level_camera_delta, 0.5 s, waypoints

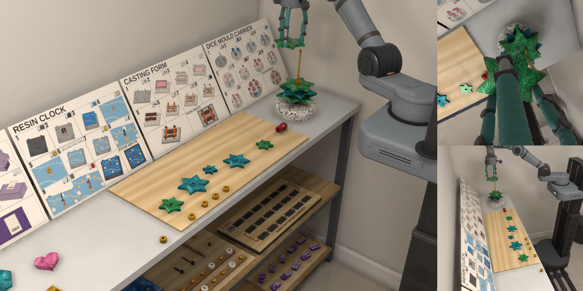R 271 763 2006, 0 100 0, 42 0 91, 74. Base. Camera 1075, 0 52 85, 100 -1 0

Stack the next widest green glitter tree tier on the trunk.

R547521522500500500495 B500500500
